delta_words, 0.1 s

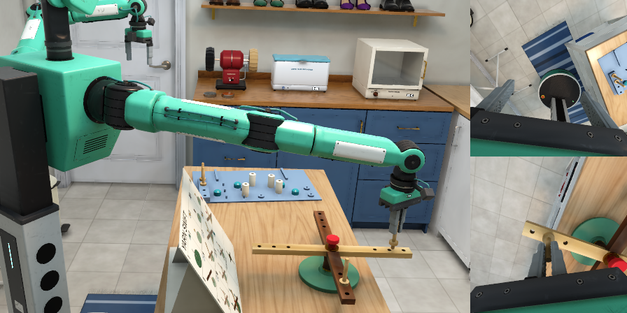R 457 655 1166, 1 100 -1, -86 0 -52, 9. L -378 387 2017, 0 100 0, 80 0 -60, 110. Base. Camera 818, 1 37 93, 100 -4 0

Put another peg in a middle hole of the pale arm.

R left 5 down 5 away 7 tipaway 0 close 9 L near 1 B500500500
